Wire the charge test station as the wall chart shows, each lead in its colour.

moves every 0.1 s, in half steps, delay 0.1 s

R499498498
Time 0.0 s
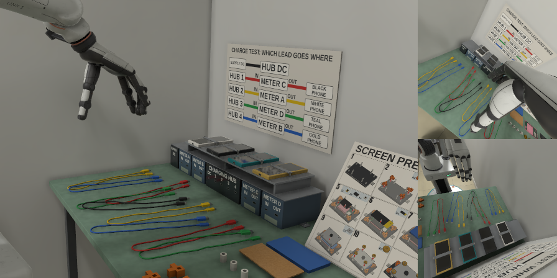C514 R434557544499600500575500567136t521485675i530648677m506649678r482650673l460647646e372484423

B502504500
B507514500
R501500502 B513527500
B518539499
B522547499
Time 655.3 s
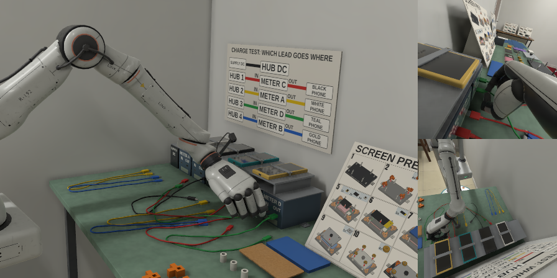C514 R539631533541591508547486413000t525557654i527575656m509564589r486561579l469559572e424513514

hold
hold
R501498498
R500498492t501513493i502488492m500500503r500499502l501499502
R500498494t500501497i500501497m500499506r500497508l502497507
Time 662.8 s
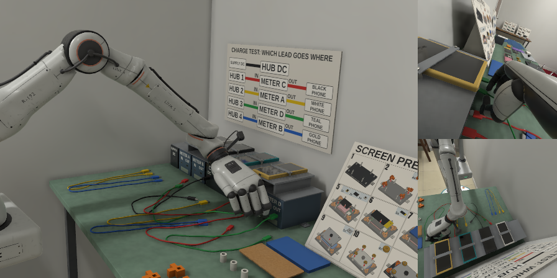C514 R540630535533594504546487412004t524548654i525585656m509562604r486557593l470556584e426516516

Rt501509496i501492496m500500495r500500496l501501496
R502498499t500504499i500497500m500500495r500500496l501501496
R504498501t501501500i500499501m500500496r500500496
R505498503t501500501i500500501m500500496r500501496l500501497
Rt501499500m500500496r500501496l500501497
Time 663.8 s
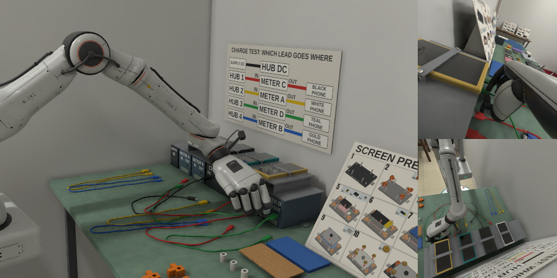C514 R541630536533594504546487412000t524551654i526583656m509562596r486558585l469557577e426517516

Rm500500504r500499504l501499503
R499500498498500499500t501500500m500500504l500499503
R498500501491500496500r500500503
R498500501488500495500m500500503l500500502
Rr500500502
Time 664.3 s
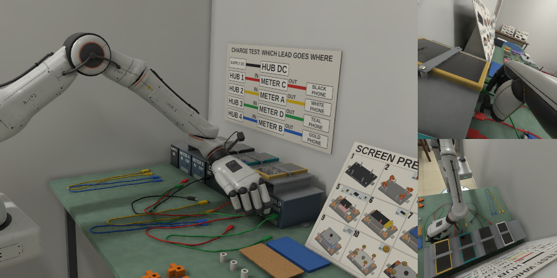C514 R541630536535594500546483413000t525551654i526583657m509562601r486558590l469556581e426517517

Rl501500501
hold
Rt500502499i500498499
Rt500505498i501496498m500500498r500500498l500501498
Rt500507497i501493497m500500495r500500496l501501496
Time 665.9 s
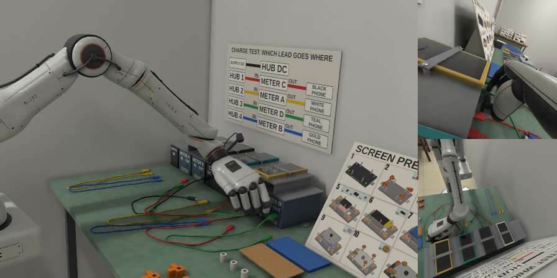C514 R541630536536593498546481413000t524553654i526581656m509563590r485560580l469559573e427518518

R507498504t502509496i502491496
R508498506t502511496i502490495
R508496508t503512495i502488494
R508498506t503514494i502486493
Rt504515493i503484491
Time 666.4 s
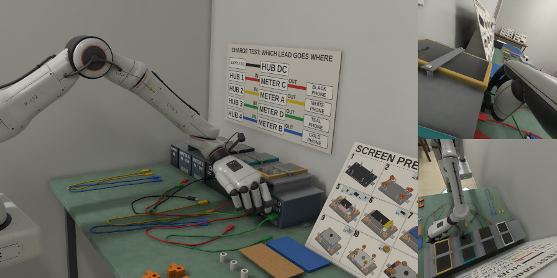C514 R542630536536593498546481413000t523554653i526581656m509564589r486561579l469559572e427519519

Rt505516493
hold
hold
R502496501t503508497i502491496
R499496498t500501500i500499500
R499498498t500499500i500501500
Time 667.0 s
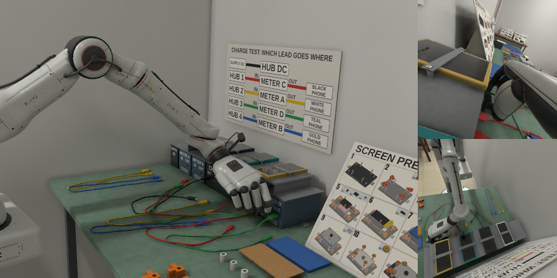C514 R542630536536593498546481413000t523554653i526582656m509564589r486561579l469559572e427519518

Rt500499499i500501499
Rt500499499
hold
hold
hold
R495498497
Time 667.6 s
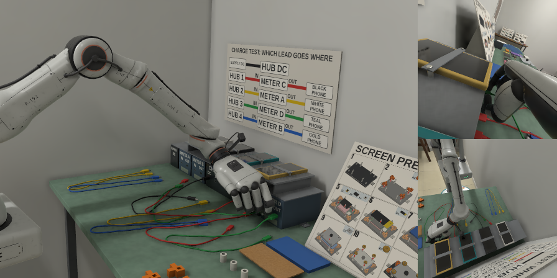C514 R542630536536593498546481413001t522551653i526583656m509564589r486561579l469559572e427519518

R492498494t501501500
R490500493
R490500493
hold
hold
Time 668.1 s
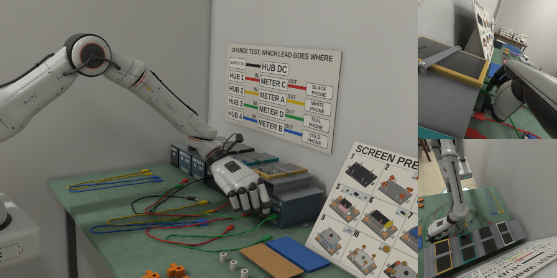C514 R540630535536593498546481413001t523552653i526583656m509564589r486561579l469559572e426518518

hold
R500500500
Rr501500500l499500500
R500500500
R500498500i500500501
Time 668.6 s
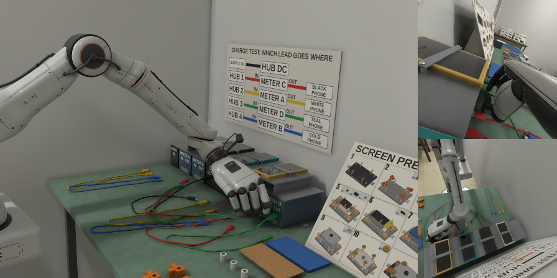C514 R541630535536593498546481413001t523552653i526583656m509564589r487561579l468559572e426518518

Rt500501500r499500500l501500500
hold
hold
Ri500499499
R501498498t502501500i500497499m499498516r500496514l502496512
Rt503505499i501493497m499498513r500497511l502497509
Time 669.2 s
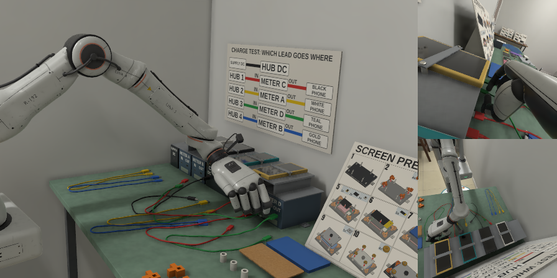C514 R541630535536593498546481413001t522552653i526584657m509564589r486561579l468559572e426518518

Rt503507498i502492497m500500504r500499503l501499503
Ri501493497m500500496l501501496
Rt501509496i501492496m500500496
Rt502510495i502490495m500500496r500501496l501501497
Rt502509496i502491496m500500496r500501496l500501497
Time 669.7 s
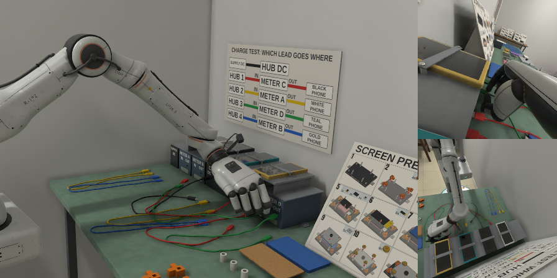C514 R541630535536593498546481413000t523553653i526581656m509562596r486558586l470557577e427518518

Rt502510496i502491495m500500496l500501497
Rt502512495i502489494m500501496r499501497l500501497
Rt502513494i502487493r499501497
Rt503516493i503485492m500502498r499502498l500501498
Rm500501499
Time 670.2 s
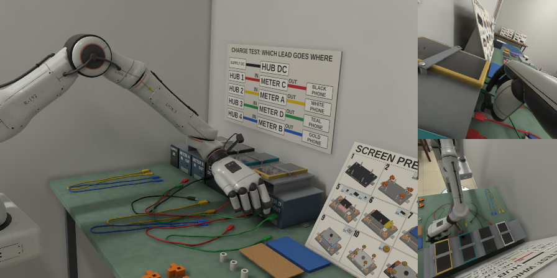C514 R541630535536593498546481413000t523554653i526581656m509563590r486560580l469559573e427518518

R502498501t503516492i502484491
R508498506r500501499
R511498509
R513498511
R515498510
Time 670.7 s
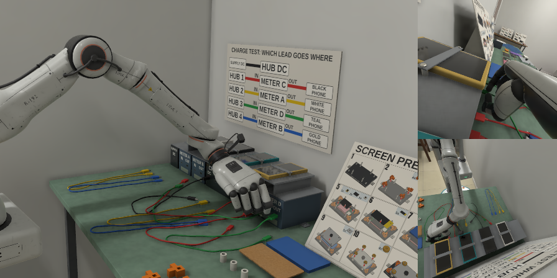C514 R542630535536593498545481413000t521555653i526581656m509564589r486561579l469559572e427520518

hold
hold
R508498508
hold
R511498509
R513498511
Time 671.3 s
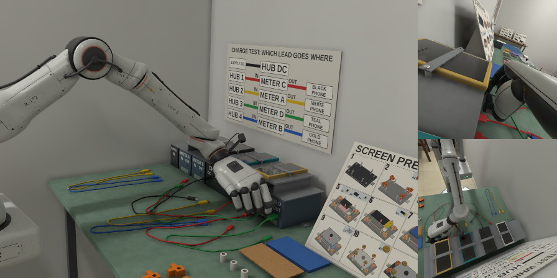C514 R542630536536593498545481413000t520556652i526581655m509564589r486561579l469559572e427520518

R514498513
hold
hold
hold
R505498503t504508497i502490496
R501498498t500501500i500499500
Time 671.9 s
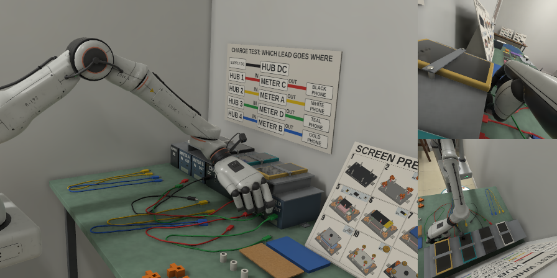C514 R543630536536593498545481413000t519556652i526581656m509564589r486561579l469559572e428521519

Rt500499500i500501500
R502500499t500499499i500502499
Ri500501499
hold
hold
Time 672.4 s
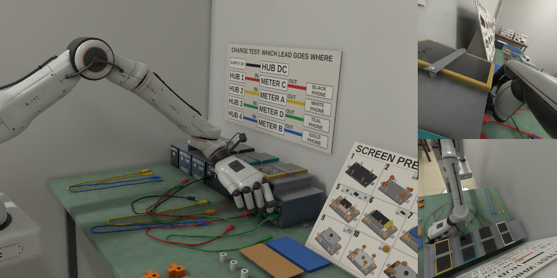C514 R544630537536593498546481413000t518553652i526583655m509564589r486561579l469559572e428520519

Ri500500501
R492498494t502501500
R482498488
R477498484504502501500
R480494487512504505500t500501500r501500500l499500500
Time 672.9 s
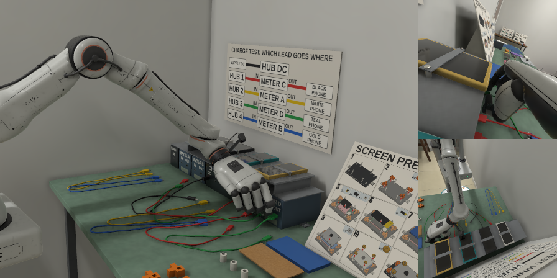C514 R542630535536593498546481413000t520553652i526583656m509564589r486561579l469559572e427519518

R485490490517506510500
R488490493522506512500t499500500
R493492496522506511500t502497501m500498507r499498506l501500504
R497494497512502507500t503496502i500501500m500499508r499498505l501499505
Rm500500508r499497510l502497509
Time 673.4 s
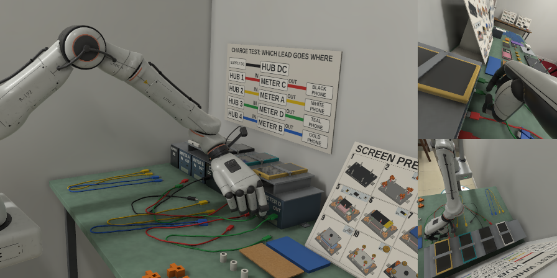C514 R538629534529595512542498409000t520553652i526583656m509563591r487560581l468559573e425513513

Rt502498502m500500503r500499506l501498505
Rm500500503r500500505
Rt501498501i499501501m500500503r500500503l500500502
Rt501498500m500500503r500500503
Ri500501500m500500503l501500502
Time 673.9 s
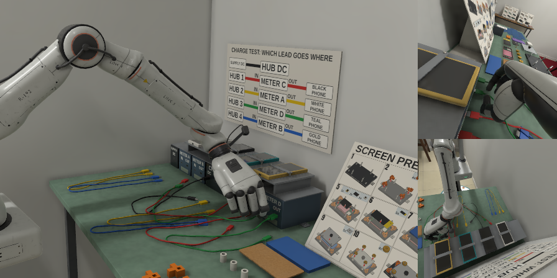C514 R538628534528595513542500409003t524549655i525585656m509562600r486558591l469557581e425513512

Rm500500503r500499502l501500502
Rm500500503
Rm500500503l500499501
Rl500499501
Rt500498500i499501500
hold
R499498498498496494500t500499500
R502500499493488483500l501500500
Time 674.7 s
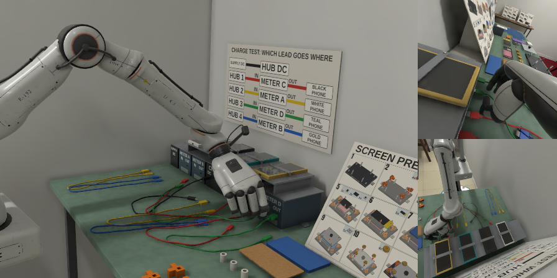C514 R538628534528595513542500409007t524546654i525587657m509562605r486557594l469555584e425513512

R503500503491482476500
R502502506490480472500
R504504505491482476500
R507512509494488485500
R508512506498494492500
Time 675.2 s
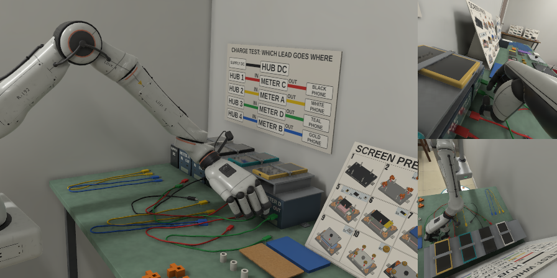C514 R540629534545589511555483418007t524546654i525587657m509562605r486557594l470555584e423512513

hold
hold
hold
R499496498512502497500
R498492499519504495500
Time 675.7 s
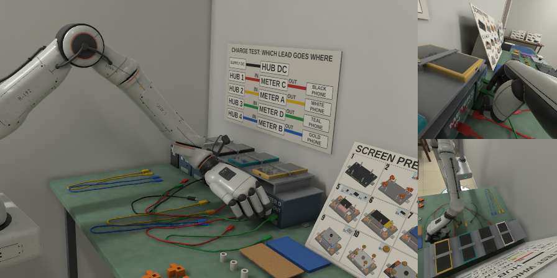C514 R541630535547588512555481419007t524546654i525586656m509562605r486557594l470555584e423512514

R498492499513504496500
hold
R498498501502500501500
R498498499
hold
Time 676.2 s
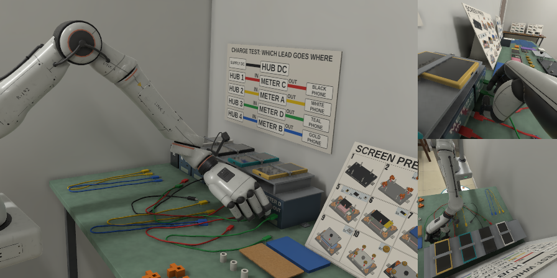C514 R541629536549585519553488416007t524546654i525587657m509562605r486557594l470555584e422510512

hold
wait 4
R498496501t500503500i500497500
Rt500505500i500495500
Ri501495500
Rt500503500i501495500
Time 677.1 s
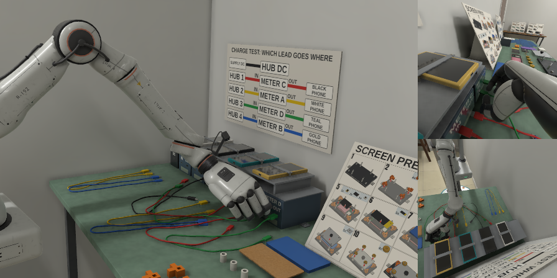C514 R541629536549585519553488416002t524550654i525584657m509562605r486557594l470555584e422510512

Rt500503500i501495500
Ri500495500
Rt500503500i500495500
Rt501504497i501494496m500500499r500500498l500500499
Rt501511494i502489493m500500495r500500496l500500496
